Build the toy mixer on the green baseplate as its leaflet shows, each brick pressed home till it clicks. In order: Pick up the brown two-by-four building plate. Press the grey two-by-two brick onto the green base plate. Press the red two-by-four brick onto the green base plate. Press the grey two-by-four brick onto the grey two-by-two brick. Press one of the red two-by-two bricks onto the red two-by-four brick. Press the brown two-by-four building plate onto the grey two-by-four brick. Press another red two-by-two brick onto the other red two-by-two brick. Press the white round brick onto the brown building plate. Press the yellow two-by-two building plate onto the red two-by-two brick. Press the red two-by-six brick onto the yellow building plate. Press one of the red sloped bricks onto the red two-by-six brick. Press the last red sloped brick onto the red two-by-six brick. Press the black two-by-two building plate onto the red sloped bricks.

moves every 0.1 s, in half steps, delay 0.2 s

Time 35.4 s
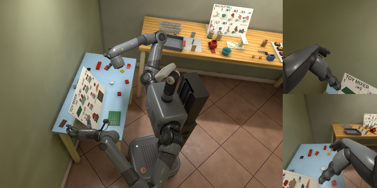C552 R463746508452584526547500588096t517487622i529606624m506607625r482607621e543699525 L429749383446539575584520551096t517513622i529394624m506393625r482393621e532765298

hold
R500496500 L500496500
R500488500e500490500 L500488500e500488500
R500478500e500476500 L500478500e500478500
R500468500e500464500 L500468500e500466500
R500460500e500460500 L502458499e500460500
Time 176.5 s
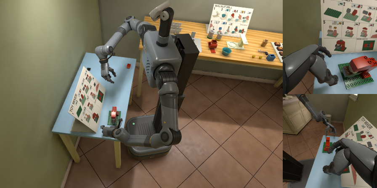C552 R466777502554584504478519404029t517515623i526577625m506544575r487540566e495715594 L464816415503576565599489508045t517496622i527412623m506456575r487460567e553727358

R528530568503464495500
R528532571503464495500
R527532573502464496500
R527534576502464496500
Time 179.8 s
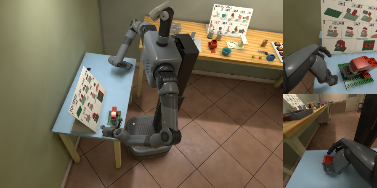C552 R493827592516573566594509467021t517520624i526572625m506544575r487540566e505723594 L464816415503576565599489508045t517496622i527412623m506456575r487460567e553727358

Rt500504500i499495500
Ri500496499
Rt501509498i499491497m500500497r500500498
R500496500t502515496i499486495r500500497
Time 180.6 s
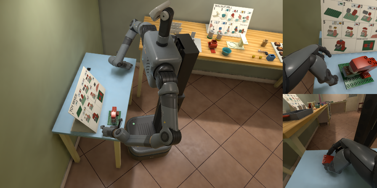C552 R493826592516574566594509467014t516524623i525566624m506544572r487540564e505721595 L464816416503576565599489508045t517496622i527412623m506456575r487460567e553727358

R492476434499530498500m500500497r500500497
R486476423502532499500
R478474414500534500500m500500497r500501497
R475470411500536500500
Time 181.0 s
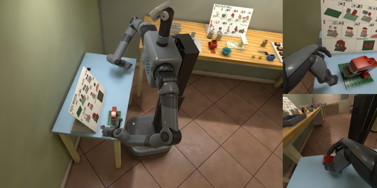C552 R492818583525574562589508455014t515525623i525566624m506544568r487540560e504718596 L464816416503576565599489508045t517496622i527412623m506456575r487460567e553727358

R475472414498536501500
R475474420500534503500m500501498r500501499
R475472417500536503500
R474472415500538503500e486504493
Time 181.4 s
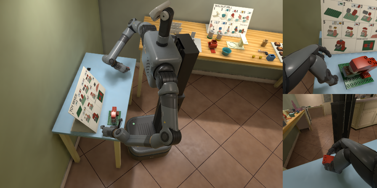C552 R488813564539574554574509433014t515525623i525566624m506544565r487541558e501721594 L464816415503576565599489508045t517496622i527412623m506456575r487460567e553727358

R473474418501536504500
R473474421501534504500
R474476425499534506500
R474476425499534506500
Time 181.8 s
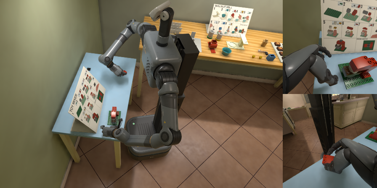C552 R483807546550575543554512416014t515525623i525566624m506545564r487542557e499723592 L464816415503576565599489508045t517496622i527412623m506456575r487460567e553727358

R476476424501536504500
R474476425501536504500
R474476425499536506500
R475476427499536506500
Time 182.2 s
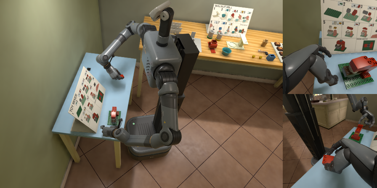C552 R477802528556577530530514406014t515525623i525566624m506545564r487542557e498725590 L464816415503576565599489508045t517496622i527412623m506456575r487460567e553727358

R477478425501538504500t505516496r500501499
R477480428501538504500
R478480433499536506500
R480482436498536504500
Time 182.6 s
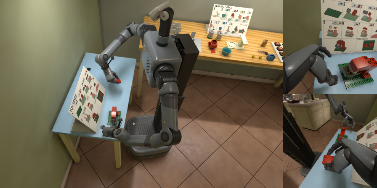C552 R472797512559579515503516401014t516525623i525566624m506545564r486542557e497727589 L464816415503576565599489508045t517496622i527412623m506456575r487460567e553727358

R483484439500536503500
R483484439500534503500
R484484438500536503500
R484484438500538503500
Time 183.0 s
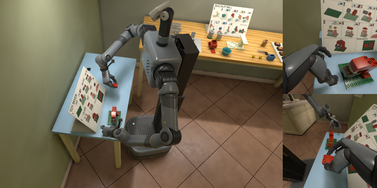C552 R467794497559581499476516404015t517524623i525566624m506545564r486543556e497730587 L464816415503576565599489508045t517496622i527412623m506456575r487460567e553727358

R486486439498538504500
R485490445498536504500
R488492448500536503500
R491492448498536501500
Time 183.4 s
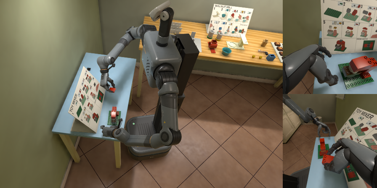C552 R463791483554583484451515414015t517524623i525566624m506545564r486543556e498734585 L464816415503576565599489508045t517496622i527412623m506456575r487460567e553727358

R491492448497536503500
R492496450497538503500
R494498453497536503500
R495500457498536501500
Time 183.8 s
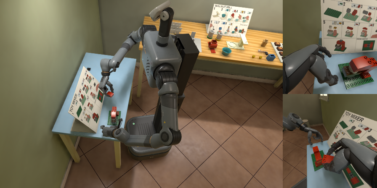C552 R460789471546583470430514430015t517524623i525566624m506545564r486543556e502742579 L464816415503576565599489508045t517496622i527412623m506456575r487460567e553727358

R498502460497536500500
R499506462496536501500
R505508465496536501500
R507508468496536501500
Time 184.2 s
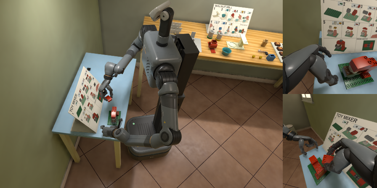C552 R459789461536583457414512451015t517524623i525566624m506545564r486543556e511752570 L464816415503576565599489508045t517496622i527412623m506456575r487460567e553727358

R512512474496538501500
R516516479494538502500
R521522488493538501500
R526526494494536499500e589500457
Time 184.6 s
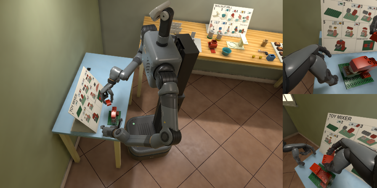C552 R461791453522582447404510476015t517524623i525566624m506545564r486543556e525760558 L464816415503576565599489508045t517496622i527412623m506456575r487460567e553727358

R531530503494536499500
R535532510494534499500
R535530510494528499500
R528528508494522499500e548484489
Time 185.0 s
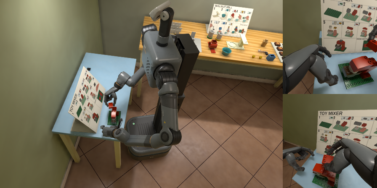C552 R466796451507579439401510502015t517524623i525566624m506545564r486543556e545760548 L464816415503576565599489508045t517496622i527412623m506456575r487460567e553727358

R515530506496512498500e508494509
R505534503e493500511
R498522501500500500500e494502502
hold
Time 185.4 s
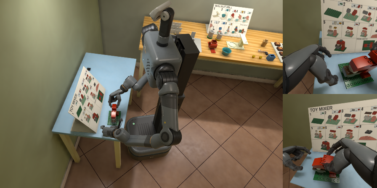C552 R472803453497577436402511518015t517524623i525566624m506545564r486543556e556757546 L464816415503576565599489508045t517496622i527412623m506456575r487460567e553727358

Rt502516496
hold
R500500500
R497506497499496498500
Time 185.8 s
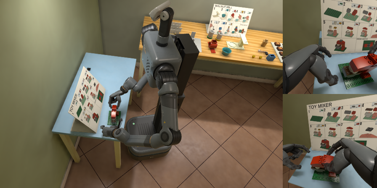C552 R472806453497577436402511518015t517524623i525566624m506545564r486543556e556757546 L464816415503576565599489508045t517496622i527412623m506456575r487460567e553727358

R498508494497494500500
R498508494497494500500
hold
R500504500
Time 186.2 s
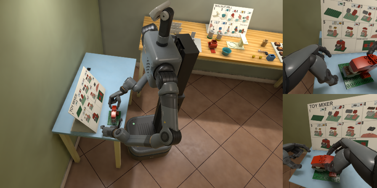C552 R471806452499576435402511515014t516525623i525566624m506545564r486543556e554758546 L464816415503576565599489508045t517496622i527412623m506456575r487460567e553727358

R501504502
hold
hold
R500500500499502498500
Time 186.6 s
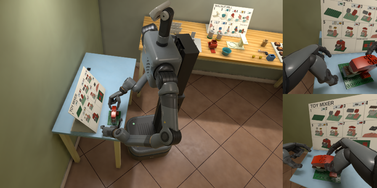C552 R471807452500576434402512514014t516525623i525566624m506545564r486543556e553758547 L464816415503576565599489508045t517496622i527412623m506456575r487460567e553727358

R500498500497504497500
R500500500
R500502500
hold
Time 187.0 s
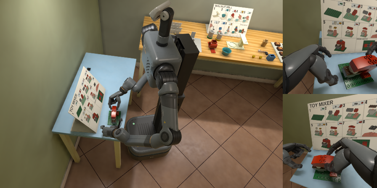C552 R471807452500575434402513515014t516525623i525566624m506545564r486543556e554758546 L464816415503576565599489508045t517496622i527412623m506456575r487460567e553727358

R500502500
Rt504516496
R501502502
hold
R500502503
R498502501
R497502500
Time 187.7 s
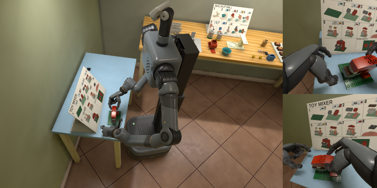C552 R471807452499575434402513516014t516525623i525566624m506545564r486543556e554758546 L464816415503576565599489508045t517496622i527412623m506456575r487460567e553727358

hold
R500504500
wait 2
R500508500t504524493i498477492r500500501
R501512502t505530489i498472488
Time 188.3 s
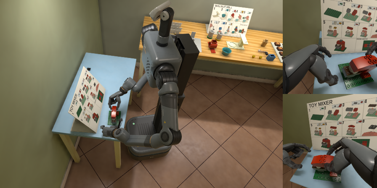C552 R471807452499575434402513515015t517525623i525566624m506545564r486543556e554758546 L464816415503576565599489508045t517496622i527412623m506456575r487460567e553727358

R500516503t505531489i498471488
R500520503503502497500
R501524504
R501528504
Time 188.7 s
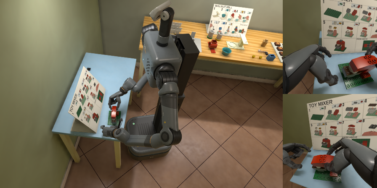C552 R471808452499574433402513515014t517525623i525566624m506545564r486543557e554758546 L464816415503576565599489508045t517496622i527412623m506456575r487460567e553727358

R501526504t503530489
R501528504
R501530504505500496500
hold
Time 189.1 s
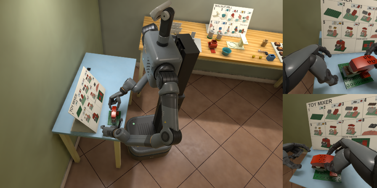C552 R471809452499574433402513516014t517525623i525565624m506545564r486543557e555758546 L464816416503576565599489508045t517496622i527412623m506456575r487460567e553727358

hold
R503522503503500497500t502523493i498478491
R503514503t500508498i499492498
R501510502502500499500t500499500i500501500
R501504502500500500500t500499500
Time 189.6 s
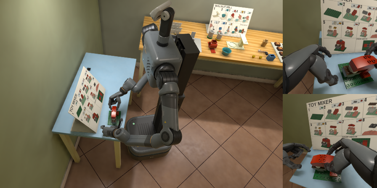C552 R471809452499574433402513515014t517525623i525565624m506545564r486543557e554758546 L464816416503576565599489508045t517496622i527412623m506456575r487460567e553727358

R503502500t500499500i500502500
R502494499t500498500i500501500
R500484500t500495500i501505500m500500502r500499501
R500470500t500493500i501509500m500499505r500499505e493500511
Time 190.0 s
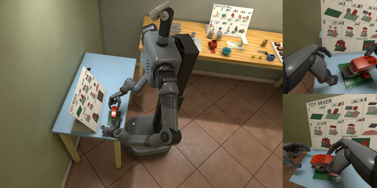C552 R471809452499574433402513515018t517522623i525568625m506545564r486543557e555758546 L464816415503576565599489508045t517496622i527412623m506456575r487460567e553727358

R500460500m500498507r500497507
R499458498i500504500m500499507r500498507
R499472498m500500506
Rr500500503
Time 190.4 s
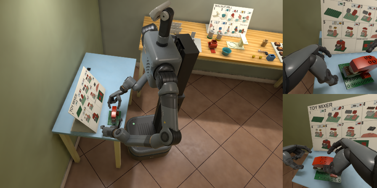C552 R471803452499574433402513515027t517516623i526576625m506544568r487541561e555758548 L464816415503576565599489508045t517496622i527412623m506456575r487460567e553727358

hold
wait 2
Rt499497501i500504501
Rt499489502i501513502
Rt500481501i502522500
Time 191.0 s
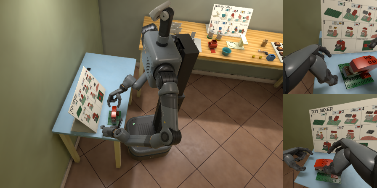C552 R471800452499574433402513515029t517515623i526577625m506544574r487540567e554758548 L464816415503576565599489508045t517496622i527412623m506456575r487460567e553727358

Rt501479499i502521498
Rt500483497i501514497
hold
hold
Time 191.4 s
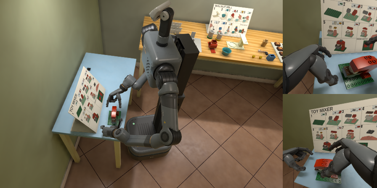C552 R471800452499574433402513515058t517496624i528599625m506544574r487540567e554758548 L464816415503576565599489508045t517496622i527412623m506456575r487460567e553727358

Ri500501500
hold
R501498504t500502501i499492502
R501490523500504500500t500508502i499488502
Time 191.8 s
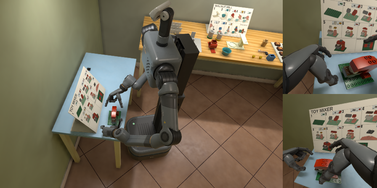C552 R471800452499574433402513515071t516487622i529605624m506544574r487540567e554758548 L464816415503576565599489508045t517496622i527412623m506456575r487460567e553727358

R500482547500510500500t500511502i499489501
R495478575504518499500t500511501i499490496
R487480594510524499500t500510497i499491492e537472526
R482484601513526497500t500510492i499490487e530474527
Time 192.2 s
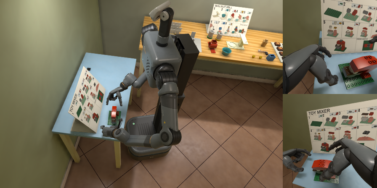C552 R471798457497574433403513519058t517494624i528594626m506544574r487540567e557756550 L464816415503576565599488508045t517496622i527412623m506456575r487460567e553727358

R475488601515524496500t500511486i499491487
R470492601517522496500t501510487i500496493
R468494599519522495500t500504494i500498497
R465496599520520493500t500501500e494496515
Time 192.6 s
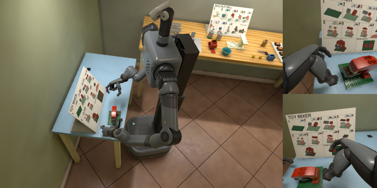C552 R467794478487580441408512536036t517509616i527579612m506544574r487540567e564750556 L464816415503576565599489508045t517496622i527412623m506456575r487460567e553727358

R463498599519518492500t500502501i500496498r500500499e483500520
R459500597518516493500t500501498i500499500r500500501e478504521
R456502597515514493500t500502499i500499500r500500499e474504522
R452502595513510494500t500504498i500496499m500500498r500500498e471504527
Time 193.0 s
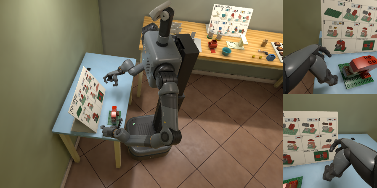C552 R460793500483588455415510551030t517514611i527577609m506544574r487540566e563749559 L464816415503576565599489508045t517496622i527412623m506456575r487460567e553727358

R450504593510506497500t500500499i500501500m500500501r500500501e469500531
R448506593506504498500m500500501r500500501e467496535
R443508591e465490539
R442512590502498499500
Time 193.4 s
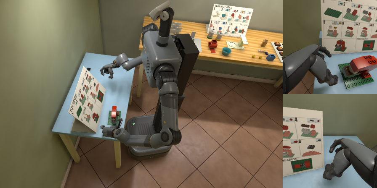C552 R449794521484592464419509558025t517517608i526574608m506544574r487540566e557749565 L464816415503576565599489508045t517496622i527412623m506456575r487460567e553727358

R441512588503494500500
R437516587501492502500
R434518583500490500500
R432522580500486500500
